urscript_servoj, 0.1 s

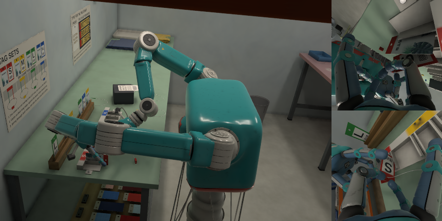R joints 123 31 -114 127 -147 58 143, 441 12 79, 68 37 -63, -68 -1 -74, 12, tips 0 -13 111, 96 0 109, 0 13 111, -96 0 108. L joints 99 29 -99 55 -24 97 46, 452 58 85, -70 -32 -64, 68 -1 -73, 0, tips 0 6 111, 84 0 117, 0 -6 110, -85 0 117. Torso joints 309. Base. Camera 224 1045 788, 0 -89 -46, -100 -4 8
servoj([2.1532, 0.5361, -1.9837, 2.2248, -2.5695, 1.0180, 2.4969]) # right
rq_move(231) # right
set_thumb([0.000, -0.013, 0.111]) # right
set_index([0.096, 0.000, 0.109]) # right
set_middle([0.000, 0.013, 0.111]) # right
set_ring([-0.096, 0.000, 0.108]) # right
servoj([1.7347, 0.4986, -1.7248, 0.9520, -0.4215, 1.6902, 0.7946]) # left
rq_move(255) # left
set_thumb([0.000, 0.006, 0.111]) # left
set_index([0.084, 0.000, 0.117]) # left
set_middle([0.000, -0.006, 0.110]) # left
set_ring([-0.085, 0.000, 0.117]) # left
set_torso([0.309])
set_base([0.000, 0.000, 0.0000])

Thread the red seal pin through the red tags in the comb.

servoj([2.2253, 0.4842, -1.9409, 2.1808, -2.4609, 0.9972, 2.4845]) # right
rq_move(230) # right
set_index([0.095, 0.000, 0.109]) # right
servoj([1.7322, 0.5490, -1.7299, 0.9885, -0.4289, 1.6991, 0.7800]) # left
set_thumb([0.000, 0.005, 0.109]) # left
set_index([0.085, 0.000, 0.117]) # left
set_middle([0.000, -0.004, 0.109]) # left
set_base([0.000, 0.000, 0.0004])
